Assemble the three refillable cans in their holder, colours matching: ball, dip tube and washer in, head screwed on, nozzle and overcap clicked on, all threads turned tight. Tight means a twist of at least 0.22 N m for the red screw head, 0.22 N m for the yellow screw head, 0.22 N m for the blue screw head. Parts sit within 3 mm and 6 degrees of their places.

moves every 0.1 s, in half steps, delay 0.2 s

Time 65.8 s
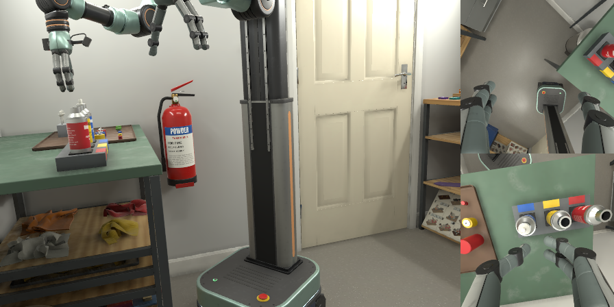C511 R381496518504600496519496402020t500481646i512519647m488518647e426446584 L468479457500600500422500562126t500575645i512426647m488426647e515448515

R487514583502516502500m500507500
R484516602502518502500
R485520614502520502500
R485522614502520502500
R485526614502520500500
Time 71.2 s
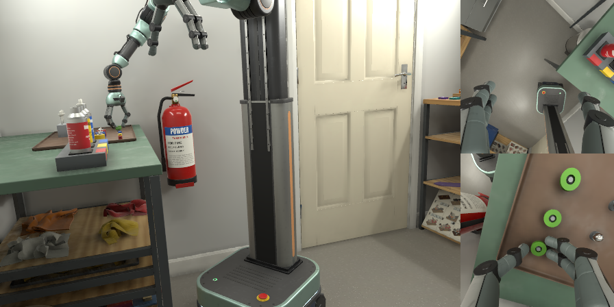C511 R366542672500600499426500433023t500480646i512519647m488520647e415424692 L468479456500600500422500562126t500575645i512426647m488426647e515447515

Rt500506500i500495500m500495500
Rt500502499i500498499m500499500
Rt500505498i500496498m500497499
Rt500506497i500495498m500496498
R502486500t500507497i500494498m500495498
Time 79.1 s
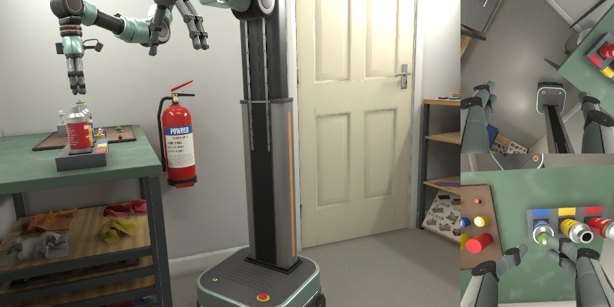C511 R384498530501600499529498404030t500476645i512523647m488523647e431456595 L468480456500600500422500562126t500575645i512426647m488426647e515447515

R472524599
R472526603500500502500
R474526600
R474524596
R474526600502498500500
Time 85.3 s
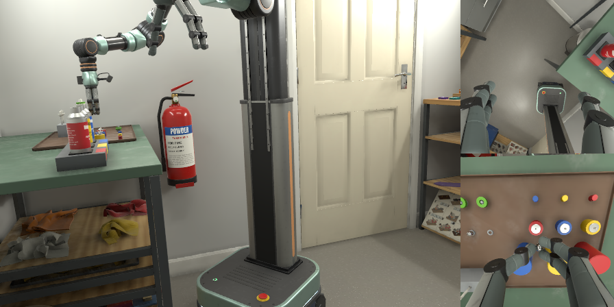C511 R365519604501600500532500405003t500490646i512510647m488509647e415450665 L468479456500600500422500562126t500575645i512426647m488426647e515447515

R528466395498502500500
R530468395
R530468395
R530468397500502500500
R530466395
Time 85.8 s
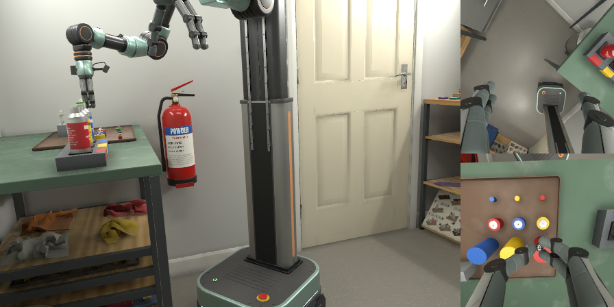C511 R372511575501600499531499405003t500490646i512510647m488509647e422462637 L468479456500600500422500562126t500575645i512426647m488426647e515447515

R530466395500502500500
R530468399
R530466397
R530468399500502498500
R530470397
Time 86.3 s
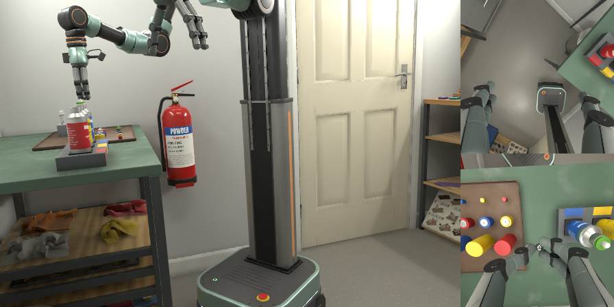C511 R379502546501600500530499405003t500490646i512510647m488509647e428461607 L468479456500600500422500562126t500575645i512426647m488426647e515447515

R532474395
R532478395
R534486395
R534496399
R530516421498500504500
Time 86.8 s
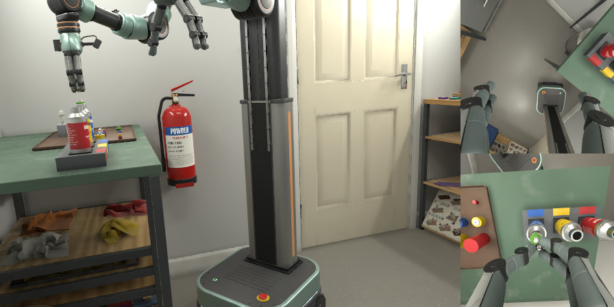C511 R387497517502600500529499404003t500490646i512510647m488509647e431448582 L468479456500600500422500562126t500575645i512426647m488426647e515447515

R523532444
R514536473498500502500
R503530494
R500518506
hold
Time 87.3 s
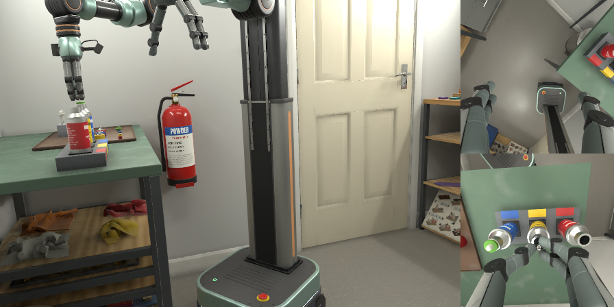C511 R392505503500600500529500404003t500490646i512510647m488509647e431438573 L468480456500600500422500562126t500575645i512426647m488426647e515447515

hold
hold
hold
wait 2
R498498506
hold
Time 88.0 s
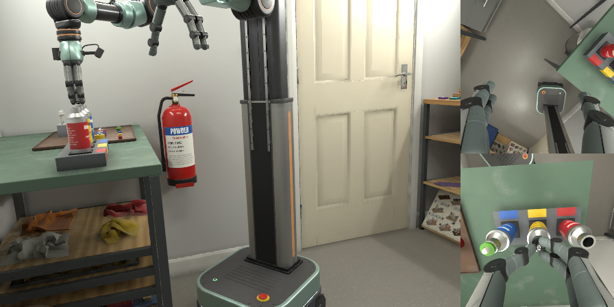C511 R392505503500600499529499404003t500490646i512510647m488509647e431438573 L468480456500600500422500562126t500575645i512426647m488426647e515447515

hold
hold
R502496504t500502499i500499499m500499499
R502494504t500501500i500499500m500499500
Rt500498500i500502500m500502500
R502492502t500497500i500503500m500503500
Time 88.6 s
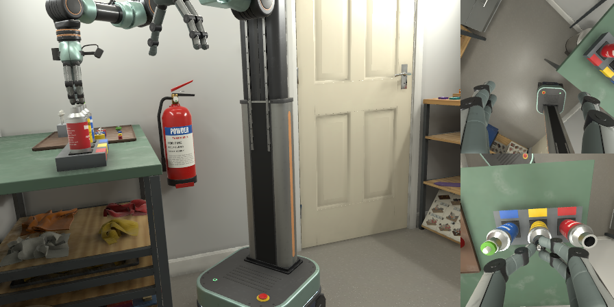C511 R392505504500600499529499404004t500489646i512511647m488510647e431439574 L468479456500600500422500562126t500575645i512426647m488426647e515447515

R502484502t500496500i500504500m500504500
R498472506t500493500i500507500m500508500
R488464525i500505500
R472460548502500498500m500504500
R458474572
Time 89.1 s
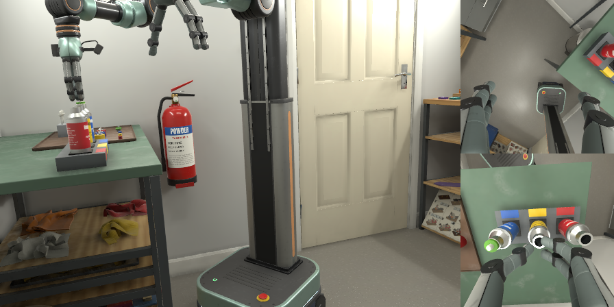C511 R391501504500600499529499404015t500483646i512516647m488515647e432440575 L468480456500600500422500562126t500575645i512426647m488426647e515447515

R447490589
R442500597
R442502597
R444504599
R444506599500498500500
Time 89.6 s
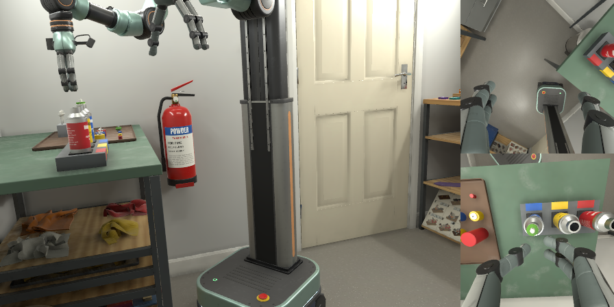C511 R378497525501600500529500404020t500481646i512518647m488518647e425451590 L468479456500600500422500562126t500575645i512426647m488426647e515447515

R446506597
R444506599
R444506599
R446506595
R446504595
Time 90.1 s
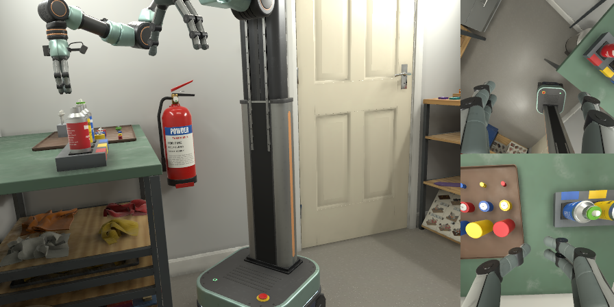C511 R363499552501600500530499405020t500481646i512518647m488518647e414455612 L468479456500600500422500562126t500575645i512426647m488426647e515447515

R448504597500498500500
R448504597
R448504597
R448504597502500500500
R448504599
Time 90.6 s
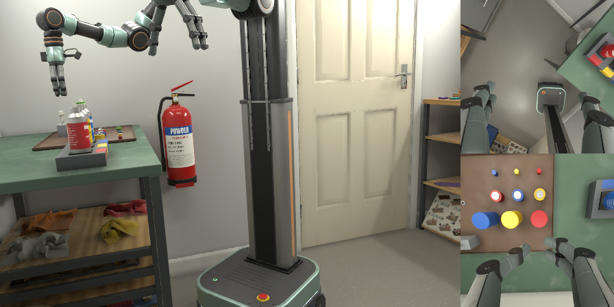C511 R348501578501600500531499405020t500481646i512518647m488518647e404450635 L468479456500600500422500562126t500575645i512426647m488426647e515447515

R448504599500500500500
R448504599
R450504600500500498500
R452506598
R452508598498502500500
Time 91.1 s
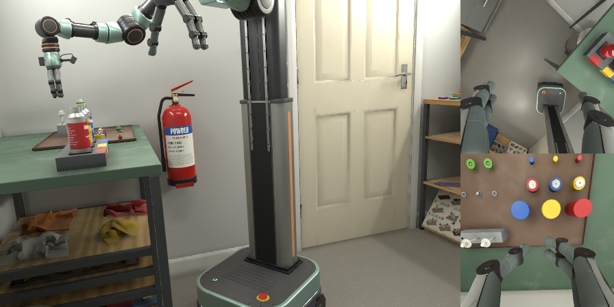C511 R333502605502600500531499405020t500481646i512518647m488518647e397440651 L468479456500600500422500562126t500575645i512426647m488426647e515447515

R456512594498502500500
R462526579498502500500
R473540560498502500500
R487540535
R499528508
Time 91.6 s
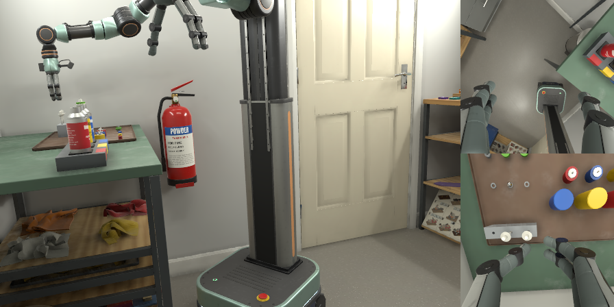C511 R320509630503600498529497404020t500481646i512518647m488518647e393434653 L468479456500600500422500562126t500575645i512426647m488426647e515447515

R504512500
hold
hold
hold
hold
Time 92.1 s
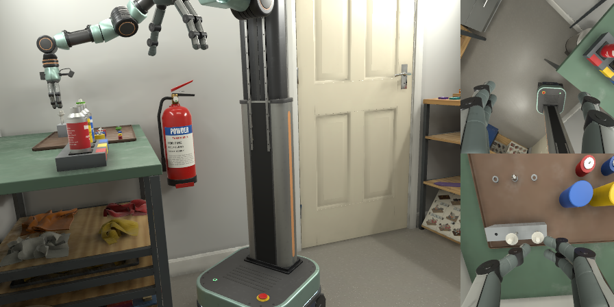C511 R319513631503600498529497404020t500481646i512518647m488518647e393435650 L468479456500600500422500562126t500575645i512426647m488426647e515447515

R504498500
R506498498
R508498495
hold
hold
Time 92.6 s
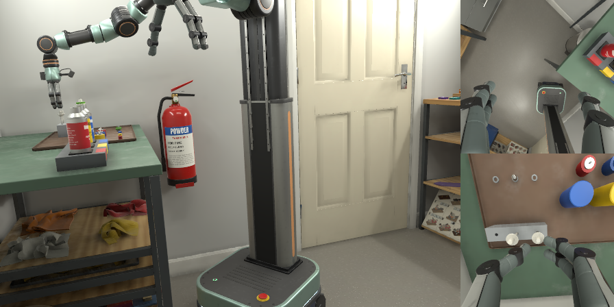C511 R319514631503600498529497404020t500481646i512518647m488518647e393435650 L468479456500600500422500562126t500575645i512426647m488426647e515447515

hold
R504510502
R504522502
R504524500
R502518500
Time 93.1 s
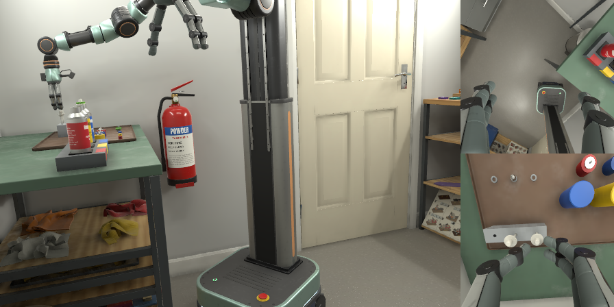C511 R320516631503600498529497404020t500481646i512518647m488518647e393435648 L468479456500600500422500562126t500575645i512426647m488426647e515447515

R504510502498500500500
hold
hold
hold
R504496500
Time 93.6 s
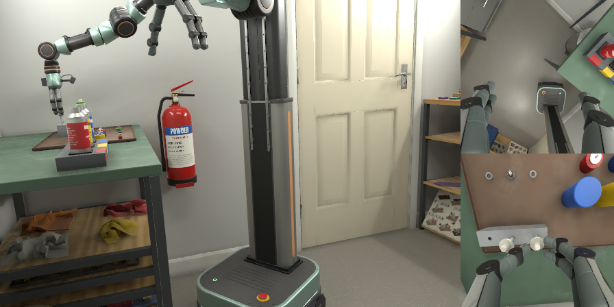C511 R319520631503600497529496404020t500481646i512518647m488518647e392436646 L468479456500600500422500562126t500575645i512426647m488426647e515447515

hold
Rt500506499i500494499m500494499
hold
Rt500506500i500494500m500494500
Rt500505500i500495500m500495500
Rt500505500i500495500m500495500
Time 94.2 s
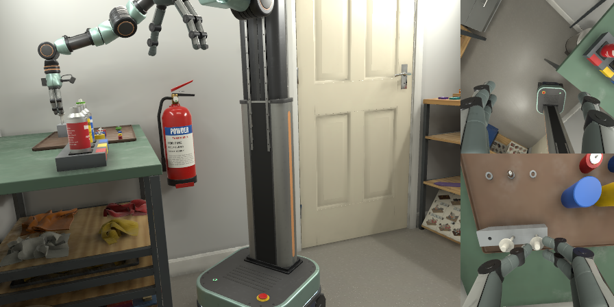C511 R319520631503600497529496404011t500486645i512514647m488513646e392436646 L468479456500600500422500562126t500575645i512426647m488426647e515447515

Rt500505500i500494500m500495500
Rt500501500i500499500m500495500
Rt500501499i500498499m500499499
Rt500505498i500496498m500498499
Rt500506497i500495497m500498498
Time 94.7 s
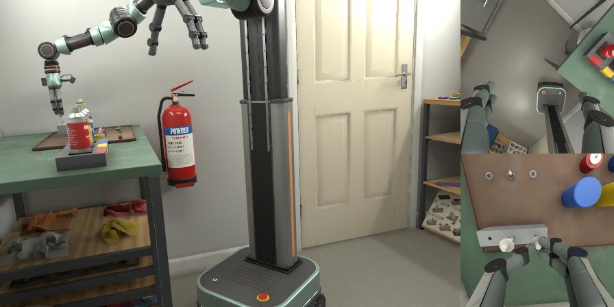C511 R319520631503600497529496404002t500489646i512510647m488507647e392436646 L468479456500600500422500562126t500575645i512426647m488426647e515447515

R504484502i500495498
R504462502t500505498i500494498
R502438502
R504418502
R511414487502500500500
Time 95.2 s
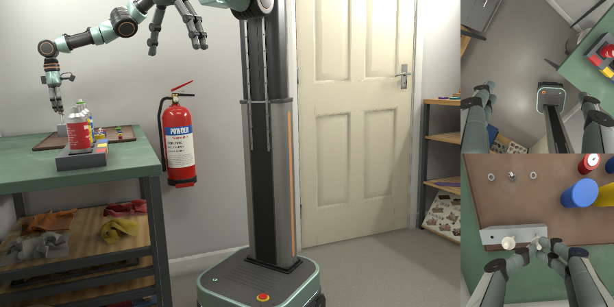C511 R319515631503600497529496404000t500491645i512510647m488505645e393434651 L468479456500600500422500562126t500575645i512426647m488426647e515447515

R523428460
R534446429502500502500
R543464408502498502500
R548478398
R550484398
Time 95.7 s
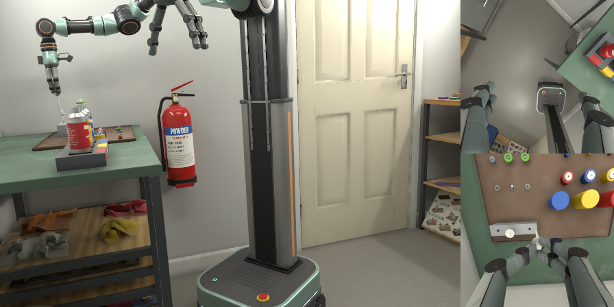C511 R325496618502600500530499405000t500491645i512510647m488505645e394433656 L468479456500600500422500562126t500575645i512426647m488426647e515447515

R552486397498500502500
R552486399
R552486401
R552486399498500502500
R552488399
